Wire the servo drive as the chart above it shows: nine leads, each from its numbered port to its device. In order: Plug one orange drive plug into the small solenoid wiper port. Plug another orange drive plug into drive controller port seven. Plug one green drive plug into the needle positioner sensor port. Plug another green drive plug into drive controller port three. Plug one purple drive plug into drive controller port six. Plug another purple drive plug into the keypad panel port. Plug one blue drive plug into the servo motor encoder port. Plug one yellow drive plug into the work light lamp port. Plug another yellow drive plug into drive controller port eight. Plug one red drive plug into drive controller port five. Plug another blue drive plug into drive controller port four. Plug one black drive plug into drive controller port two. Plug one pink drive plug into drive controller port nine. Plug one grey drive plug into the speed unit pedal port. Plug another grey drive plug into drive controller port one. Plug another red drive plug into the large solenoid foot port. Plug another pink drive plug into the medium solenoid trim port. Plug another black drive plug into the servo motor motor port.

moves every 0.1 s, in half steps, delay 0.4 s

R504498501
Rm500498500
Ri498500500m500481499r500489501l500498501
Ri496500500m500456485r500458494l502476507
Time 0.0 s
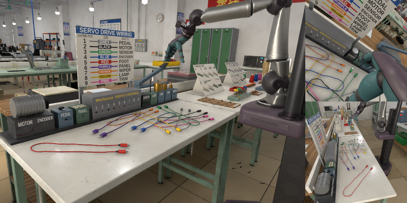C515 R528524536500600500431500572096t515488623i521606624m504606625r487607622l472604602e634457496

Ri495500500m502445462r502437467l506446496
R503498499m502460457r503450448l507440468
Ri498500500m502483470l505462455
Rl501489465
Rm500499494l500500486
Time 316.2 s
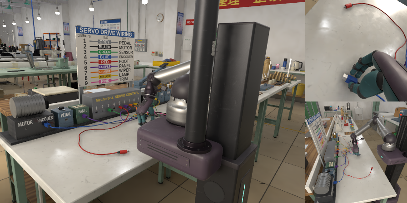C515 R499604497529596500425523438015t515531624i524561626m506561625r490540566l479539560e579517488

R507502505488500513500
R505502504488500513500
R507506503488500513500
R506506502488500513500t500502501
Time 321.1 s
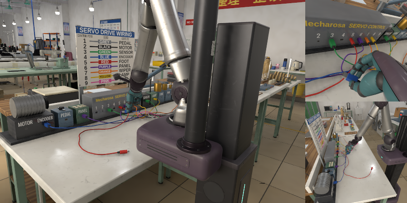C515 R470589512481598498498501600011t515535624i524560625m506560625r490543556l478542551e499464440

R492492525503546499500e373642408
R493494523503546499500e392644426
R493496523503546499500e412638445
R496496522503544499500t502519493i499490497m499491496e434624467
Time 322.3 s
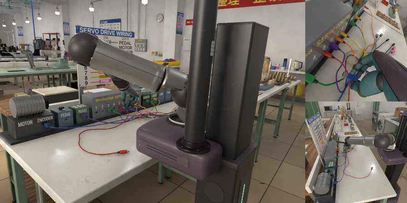C515 R467588522485598513566500575011t515535624i524560625m506560625r490543556l478542551e450513409

hold
R504498501
R505498504
Ri498493498
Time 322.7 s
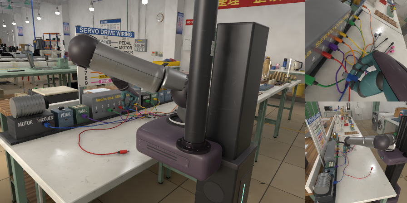C515 R467588523486598513567500575011t515534624i524560625m506561625r490543556l478542551e449513409

R504500501t502516495
hold
Rt502515495
hold
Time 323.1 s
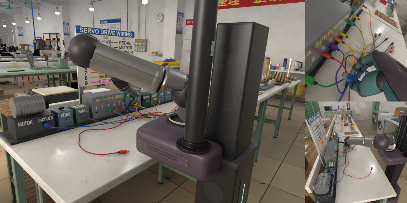C515 R467588523486598513567500575011t515534625i524560625m506561625r490543556l478542551e449513409

R499500502
R486500514506498502500
R469502529513494505500
R454504544515494506500
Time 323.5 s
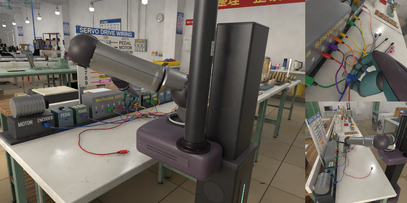C515 R467588523486598513567500575011t515534625i523561625m506561625r490543556l478542551e449513409

R446506549
R449512546
R458518539
R474526528
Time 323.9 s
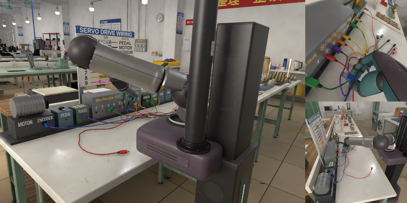C515 R463588527484597517565497576011t515534625i523561625m506561625r490543556l478542551e449515410

R486530518
R494524509
R499514504501498503500
R499504504
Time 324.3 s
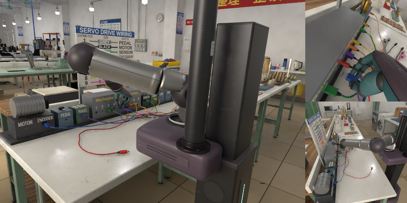C515 R455590533483597519565496576011t515534625i523561625m506561625r490543556l478542551e447519414

R496500505t501514495m499494497e497510501
R494500509500500500500e496514505
R493500508
R492498510t501516495i499492497m500493497
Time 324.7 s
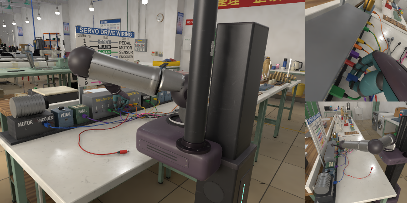C515 R454594535482596520564496577011t515534625i523561625m506561625r490543556l478542551e446522417

R493498508t501517494i499491497
R493498508m500492497
R493498508t503518494
Rt504520493i498491497m500490496
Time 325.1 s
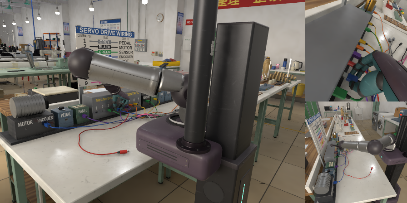C515 R452594536482596520564496577011t515534624i523560625m506561624r490543556l478542551e445524418

Rt505522492i498489496m500489495
Rt506524491i498488496m499488495
Rt505523491
Ri498489496
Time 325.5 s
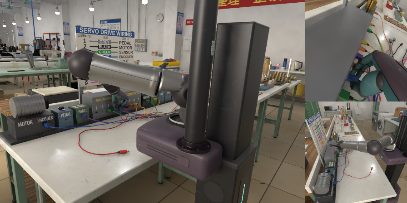C515 R451594537482597519564496577011t512535624i523560625m506561625r490543556l478542551e445524418

Rt505522492m500489495
Rt507529487i498485494m500485493
Rt507532485i498483493m499484492
R497500501500508500500
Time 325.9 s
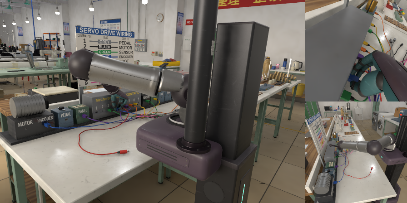C515 R451594537482596519564496577010t513535624i523560625m506561625r490543556l478542551e445524419

R492500499501524503500m499484492
R489500500501534503500
R486502503501534503500
R484500507502526501500t508530486i497484493
R484500509500516500500
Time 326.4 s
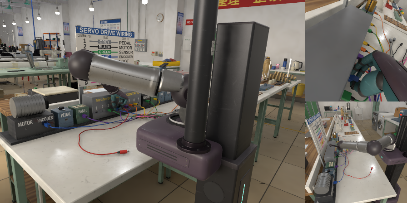C515 R451594537483596520566496575010t513535624i524560625m505561625r490543556l478542551e445525419

R485500511t511529487i497485494
R482500512501504503500t512530486m499482491
hold
R485502511t509532485m500483493
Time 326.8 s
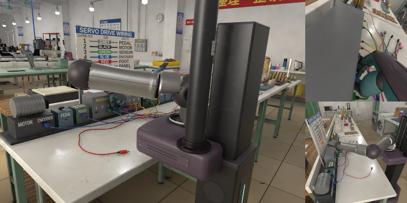C515 R450594538486596523578496562010t510536624i523559625m506562625r490543556l478542551e444532419

hold
hold
hold
hold
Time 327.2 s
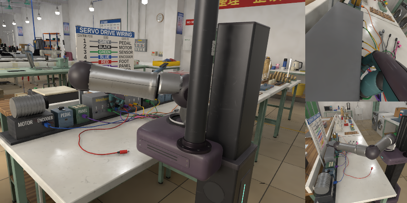C515 R448594538487596523580496560010t510537623i522560625m505562625r490543556l478542551e444534421

R497502503500488500500t511530486m499482491
R502500501500478500500
R506500500500472500500e504472491
R509500499500470500500
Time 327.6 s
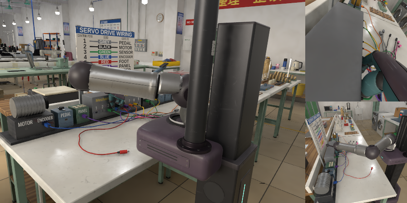C515 R448594539487596524580496559009t508537623i522560625m506563626r490543556l478542551e444534421

R507500499500478500500m499484493
R506500500
hold
hold
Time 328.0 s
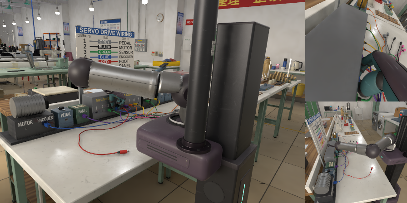C515 R449594539485596522574496568010t510536623i523560625m507562625r490543556l478542551e444531420

Rt507530486m498485493
hold
hold
R502500501
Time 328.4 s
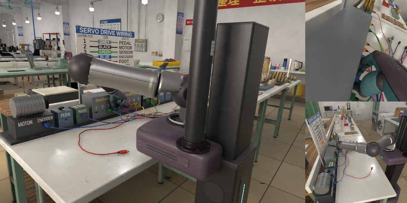C515 R449594538483596520568496573010t512536624i523560625m507561625r490543556l478542551e445528419

R501500503t505523491i499488496m500489495
Rt502508498i500496499m500496499
Rt500499500i500501500m500501500
Rt500497500i499503500m499503500
Rt500496500i499505500m500505500
Rt502493500i500507500m500506500r500498504l501498502
Rt503494500m501507500l500499503
Rt503497500i501503500m501507500r500498507l500498505
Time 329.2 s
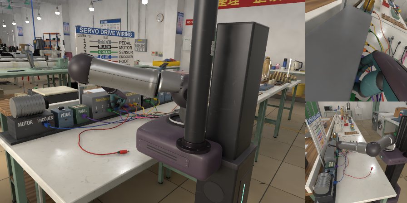C515 R449594539483596521568496573013t511533624i523561625m506562626r490543556l478542551e445528419

R504498501r500500504l500499503
R504484500t502500500i501500500m501505501r500500504l501498503
R510468496t501500500l501499503
R525454482502496505500i501500500m500501501r500500502
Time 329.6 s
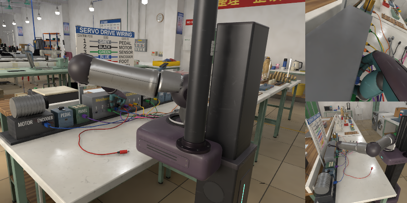C515 R449594539483596521568496573024t513527624i523567625m506566625r490541559l479541553e445528419

R539448468503494510500i500499500m499496500r500500502
R548452461505494515500i500498500m499495500l500500501e522430461
R545462462505494515500r500499501e523432464
R535476473
